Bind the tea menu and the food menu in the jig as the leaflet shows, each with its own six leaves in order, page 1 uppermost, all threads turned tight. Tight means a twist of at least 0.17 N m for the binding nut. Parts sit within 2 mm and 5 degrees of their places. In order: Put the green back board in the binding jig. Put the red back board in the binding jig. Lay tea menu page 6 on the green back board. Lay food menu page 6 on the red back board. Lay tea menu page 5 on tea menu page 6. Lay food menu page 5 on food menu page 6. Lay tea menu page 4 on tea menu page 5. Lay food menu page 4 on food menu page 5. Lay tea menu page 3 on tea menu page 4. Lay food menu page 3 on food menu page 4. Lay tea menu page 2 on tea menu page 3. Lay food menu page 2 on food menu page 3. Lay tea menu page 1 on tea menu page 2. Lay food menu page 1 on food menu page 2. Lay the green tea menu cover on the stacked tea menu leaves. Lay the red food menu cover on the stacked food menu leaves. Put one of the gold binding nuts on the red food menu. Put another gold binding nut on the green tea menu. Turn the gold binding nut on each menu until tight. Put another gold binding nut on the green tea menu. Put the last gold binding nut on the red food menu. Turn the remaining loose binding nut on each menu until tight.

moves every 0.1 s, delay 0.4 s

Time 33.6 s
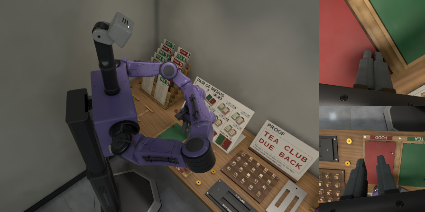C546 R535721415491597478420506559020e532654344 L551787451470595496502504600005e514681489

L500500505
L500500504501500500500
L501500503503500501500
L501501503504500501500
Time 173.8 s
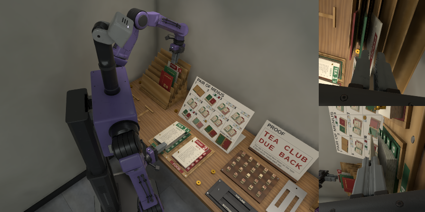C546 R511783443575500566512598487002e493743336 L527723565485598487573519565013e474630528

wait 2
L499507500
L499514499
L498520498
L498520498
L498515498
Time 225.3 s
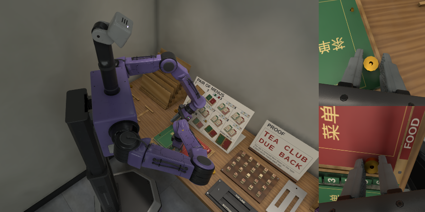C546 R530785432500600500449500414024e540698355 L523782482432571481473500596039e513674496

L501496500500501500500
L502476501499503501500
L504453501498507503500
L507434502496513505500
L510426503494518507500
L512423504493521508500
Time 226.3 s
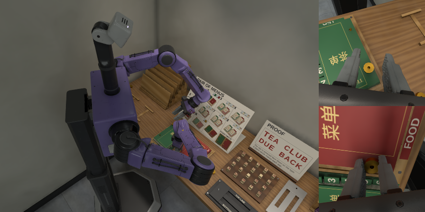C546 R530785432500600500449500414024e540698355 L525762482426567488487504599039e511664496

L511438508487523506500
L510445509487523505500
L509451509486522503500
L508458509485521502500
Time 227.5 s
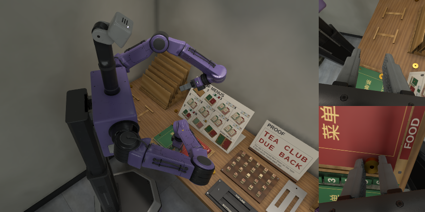C546 R530785432500600500449500414024e540698355 L534712489423561519553544573039e503645497

L496527500483516488500
L495533499484516487500
L494538498484516486500
L493545496485515484500e489527544
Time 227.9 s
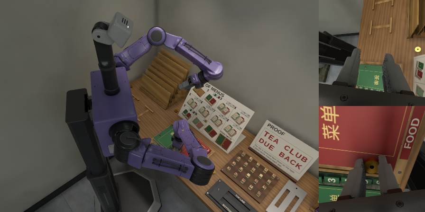C546 R530785432500600500449500414024e540698355 L534714491432570521569551551039e500643508

L493550494486515483500e488531543
L493554493486514482500e488535541
L493556492487514482500e488536537
L492560491488514481500e488537533
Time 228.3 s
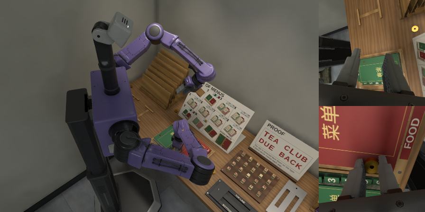C546 R530785432500600500449500414024e540698355 L532724490446582518583548528039e497648522

L491565489489514480500e489539528
L491569488490513479500e490540523
L491570487491513479500e491541519
L492566488492511481500e493540514
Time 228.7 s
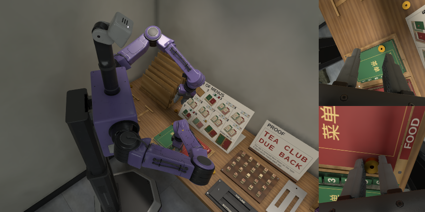C546 R530785432500600500449500414024e540698355 L529742488465593512594534507039e493658535

L493559490493509484500e494538510
L495541493495506490500
L497523497
hold
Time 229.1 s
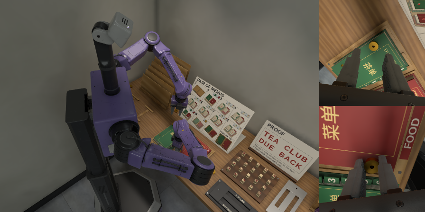C546 R530785432500600500449500414024e540698355 L526764484488599505599512490039e490671543

hold
hold
hold
L500509501
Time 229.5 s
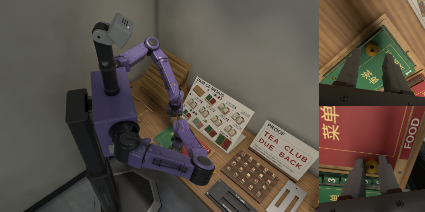C546 R530785432500600500449500414024e540698354 L525776482500600500599500483039e489681546

L501518501
L501524501
L501523501
L500515500
L500508500
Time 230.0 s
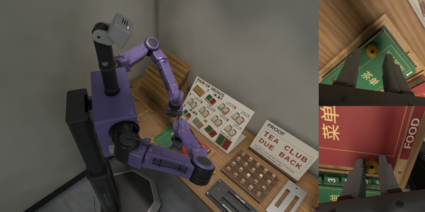C546 R530785432500600500449500414024e540698355 L525778482500600500599500483039e489681546

hold
hold
hold
L500500500500500500478
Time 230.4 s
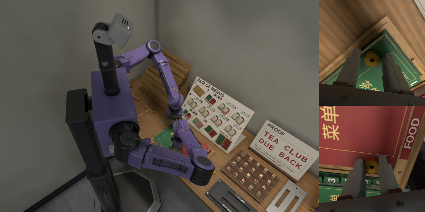C546 R530785432500600500449500414024e540698354 L525785482500600500599500483039e491684544

hold
hold
hold
hold
L500500500500500500492
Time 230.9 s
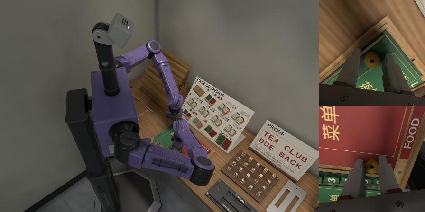C546 R530785432500600500449500414024e540698354 L525785482500600500599500483034e491685544

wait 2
R500502500500477500510
R500502500500453500500
R500502500500434500500
R500499500500427500500 L500500500500496500510
R500499500500426500500 L500500500500477500500e500500500
R500499500500425500500 L500499500500454500500e499500501
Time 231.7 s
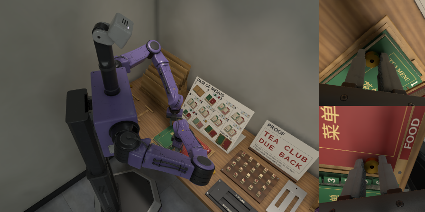C546 R530785432500600500452500412025e540698355 L525785482500600500599500483024e491685544

R500499500500425500500e503481511 L500499500500436500500
R500499500500425500500 L500500500500428500500
R500499500500425500500 L500500500500426500500e503496498
R500500500500425500500 L500500500500425500500
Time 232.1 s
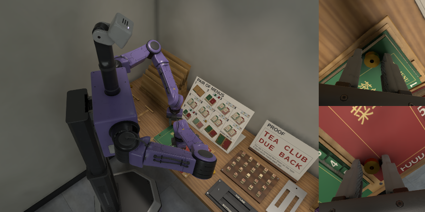C546 R530785432500600500526500404034e542691358 L525785482500600500599500489034e491685544

R500500500500425500500 L500499500500425500500e502497499
R500500500500426500500 L500499500500425500500
R501499500500426500500e500486509 L500499500500425500500e502497498
R500499500500426500500e499481514 L501500501500425500500
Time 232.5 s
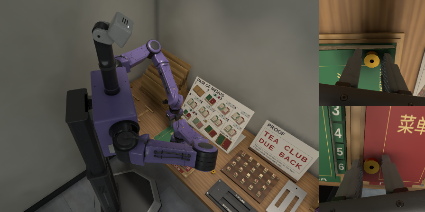C546 R530785432500600500589500455034e543685362 L525785482500600500581500559034e491684544

R500499499500425500500 L501500500500425500500
R500499500500425500500 L501500500500425500500e502496498
R500499500500425500500 L500500500500425500500
R500500500500433500482 L500500500500433500482e502497498
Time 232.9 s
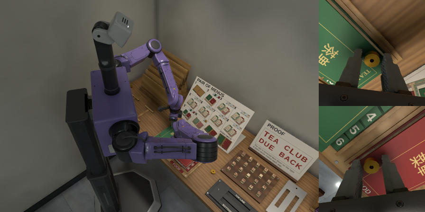C546 R530785432500600500593500536034e543679367 L525785482500600500511500599034e492682543

R500500500500471500500 L500499500500471500500
R501500500500515500500 L500499500499515500500e498501502
R500500500500550500500 L500500500499550500500e497504503
R500500500500566500500 L500500500500566500500e497506503
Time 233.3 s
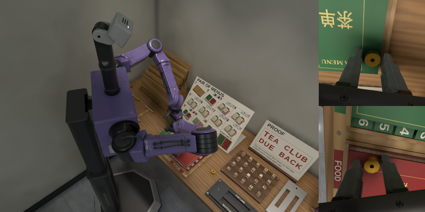C546 R530785432500600501536499593034e543673371 L525785482500600500433500574034e493681542

R500500500500570500500 L500500500500570500500
R500500500500571501500 L499500500500572500500e498506502
R500500500500572501500 L499500500500572500500
R500500500500572500500 L499500500500572500500e498506503
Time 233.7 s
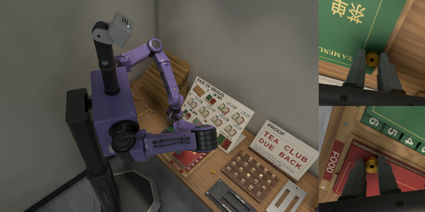C546 R530785432500600500528500596023e543672372 L525785482500600500427500569023e493681542

R500500500500572500500 L500500500500572500500
R500500500500572500500 L500500501500572500500e498505503
R500500500500572500500 L500500501500572500500
R500500500500572500500e499512491 L500500501500571500500e497505503
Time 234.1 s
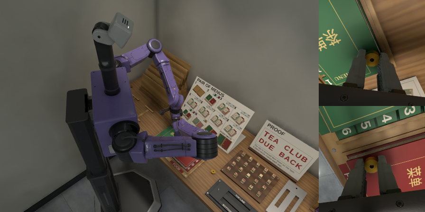C546 R530785432500600500588500548022e543677367 L525785482500600500498500600023e492682543

R500500501500571500500e498520485 L500500501500571500500
R500500501500572500500 L500500501500572500500
R500500500500572500500e497519490 L500500501500572500500e498504502
R500500500500572500500e495524486 L500500501500572500500
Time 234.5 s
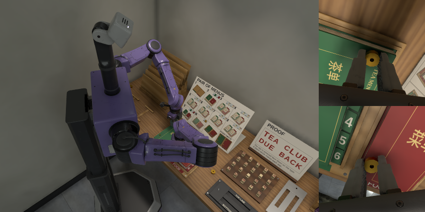C546 R530785432500600500595500470022e543683363 L525785482500600500570500571023e491684544

R500500500500572500500 L500500501500572499500
R500500500501572500500 L500500501500572499500e498504501
R500500500501571500500 L501500501500572499500
R500500500500571500500 L501500501500572499500e498505501
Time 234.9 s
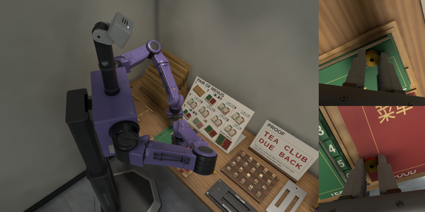C546 R530785432500600500545500411022e542689359 L525785482500600500600500499023e491685544

R500500500500571500500 L501500500500572499500
R500500500500572500500 L501500500500572499500e498506501
R500500500501572500500 L501500500500572499500
R500500500501568500500 L501500500500568500500e498506501
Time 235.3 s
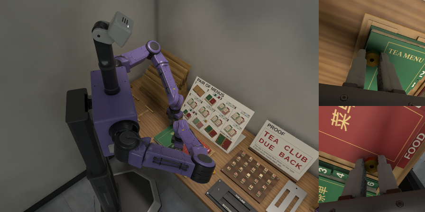C546 R530785432500600500467500406022e541697355 L525785482500600500569500427023e490686545

R500500500501550500500 L501500500500549500500
L501500499500528500500
hold
L501500499
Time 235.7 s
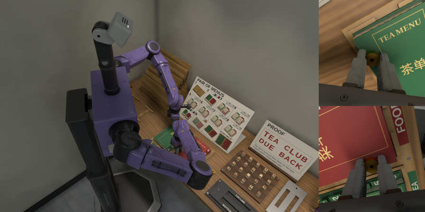C546 R530785432500600500409500458022e538704352 L525785483500600500496500400023e490687545

hold
hold
R500500500500478500512 L501500499500477499511
R500500500500456500500 L501500499500455499500e501497500
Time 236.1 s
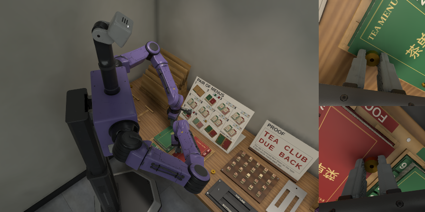C546 R530785432500600500400500500022e536708351 L525785483500600500454500411023e489688546

R500500500500437500500 L500500500500437500500
R500500500500430500500 L500500500499430500500e501498499
R500500500500429500500 L500500500500429500500
R500500500500428500500 L500500500500428500500e501499499
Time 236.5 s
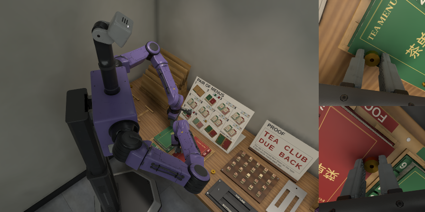C546 R530785432500600500400500497035e536707351 L525785483500600500457500410034e489688545

R500500500500428500500 L500500500500428500500
R500500500500428500500 L500500500500428500500e500499500
R500499500500429500500 L500499500500428500500
R500500500500429500500 L499500500500428500500e502497498
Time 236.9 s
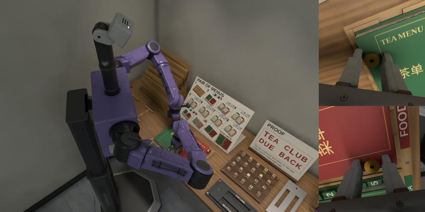C546 R530785432500600500427500431034e539701353 L525785482500600500528500404034e490687545

R500500500500429500500 L499500500500428500500
R500500500500428500500 L500500500500429500500e502498498
R500499499500428500500 L500500500500429500500
R500499500500428500500 L500500500500428500500e501498500
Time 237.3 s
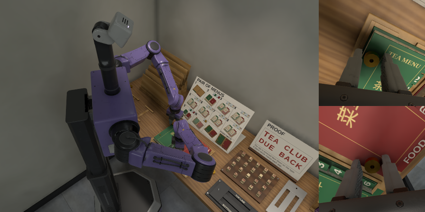C546 R530785432500600500499500400034e541694357 L525785482500600500588500453034e490686545

R500499500500428500500 L500500500500428500500
R500500500500429500500 L500499500500428500500e501498499
R500499500500429500500 L500499500500428500500
R500500500500429500500 L499500500500428500500e501498500
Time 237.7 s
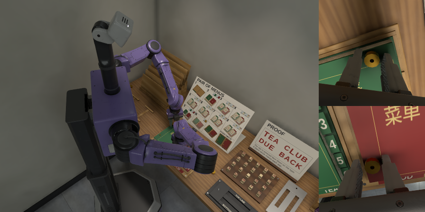C546 R530785432500600500571500430034e543687361 L525785483500600500595500531034e491685544

R500500499500428500500 L499500500500428500500
R500500500500428500500 L500500500499429500500
R500500500500428500500 L500500500499429500500e501495499
R500500500500428500500 L500500500500428500500
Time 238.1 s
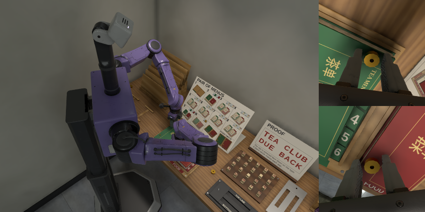C546 R530785432500600500600500502034e543681365 L525785483500600500544500590034e492683544

R500500500500428500500 L500500500500428500500e501497499
R500499500500436500482 L500500500500435500483
R500500500500473500500 L500500500500473500500e500500500
R500499500500516500500 L500500500500516500500
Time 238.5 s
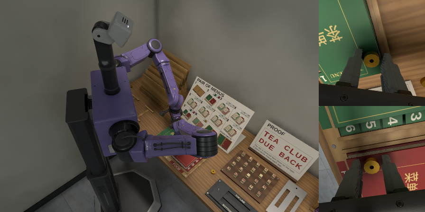C546 R530785432500600500568500573034e543675370 L525785483500600500466500594034e492682543

R500500500500551500500 L500500500500551500500e498506502
R500500500500566500493 L500500500500566500492
R500500500500571500504 L500500500500571500500e497506504
R500500500500571500500 L500500500500571500500
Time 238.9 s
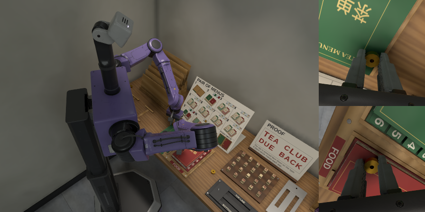C546 R530785432500600500505500600023e543671374 L525785483500600500414500550024e493681542

R500500500500572500500 L500500500500572500500e498505502
R500500500500572500500 L500500500500572500500
R500500500501572500500 L500500500500572500500e498505503
R500500500501572500500 L500500500500572500500
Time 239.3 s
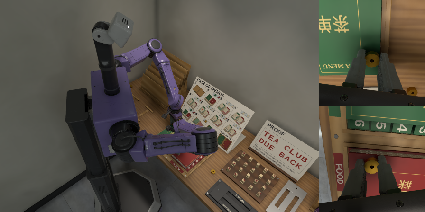C546 R530785432500600500562500578022e543674370 L525785483500600500459500591024e492682543

R500500500500572500500 L500500500500572500500
R500500500500572500500e499513491 L500500500500572500500e498505502
R500500500500572500500e498520484 L500500500500572500500
R500500500500571500500 L500500500500571500500
